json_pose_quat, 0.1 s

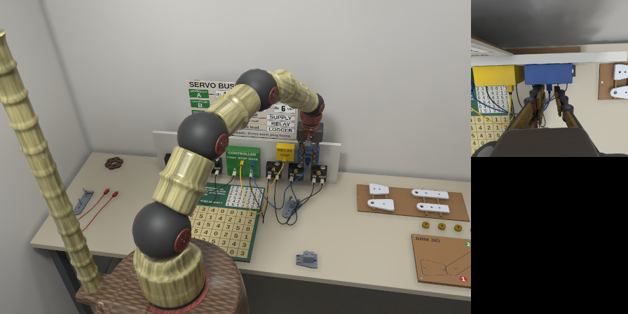R 779 -229 164, 13 2 -99, 10 -100 0, 21. Base. Camera -543 -373 1264, 74 24 -63, 27 -96 -5
{"arm": {"position": [0.779, -0.229, 0.164], "rotation": [0.005, -0.997, -0.049, -0.063], "gripper": 0.021}, "base": [0.000, 0.000, 0.000]}

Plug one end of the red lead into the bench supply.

{"arm": {"position": [0.771, -0.220, 0.176]}}
